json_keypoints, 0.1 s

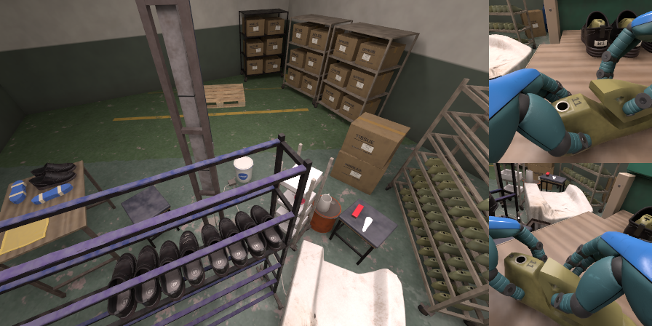R 543 183 79, -13 47 -87, 96 28 0, 35, tips 16 22 124, 24 70 125, 5 75 125. L 529 246 46, 15 -59 -79, -97 -24 0, 45, tips 15 -18 124, 22 -77 125, 4 -79 125. Base. Camera 888 772 1352, 12 72 -68, 98 -18 -2
{"right": {"points": [558.6, 126.6, 183.4, 516.2, 175.2, 78.4, 569.4, 190.4, 78.6], "thumb": [15.8, 22.4, 124.0], "index": [24.0, 70.0, 125.4], "middle": [4.8, 75.3, 124.8]}, "left": {"points": [511.2, 316.7, 141.0, 497.6, 237.8, 46.0, 560.2, 253.5, 45.9], "thumb": [15.4, -18.2, 124.3], "index": [22.1, -76.5, 125.2], "middle": [3.7, -78.9, 125.2]}, "base": [0.0, 0.0, 0.000]}

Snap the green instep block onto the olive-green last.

{"right": {"points": [558.2, 129.4, 179.2, 525.3, 178.2, 72.7, 564.5, 188.0, 72.7], "thumb": [22.3, 61.4, 108.0], "index": [20.5, 42.9, 115.4], "middle": [4.0, 62.6, 120.7]}, "left": {"points": [510.7, 316.6, 139.2, 504.5, 239.7, 43.9, 552.6, 251.7, 44.0], "thumb": [17.7, -57.3, 111.2], "index": [20.7, -49.0, 117.2], "middle": [3.7, -64.0, 121.3]}}
